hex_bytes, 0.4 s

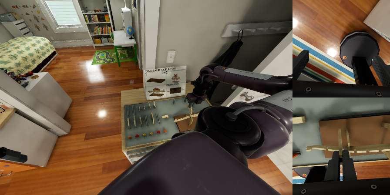R 319 560 419, 0 100 -1, 98 0 18, 4. L -448 367 25, 0 100 0, 77 0 64, 110. Base. Head -40 48. Camera 1587, 0 75 67, 100 0 0

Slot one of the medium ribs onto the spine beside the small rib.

6FCC477857F48077FEFF7800800800800800800000800800800800800
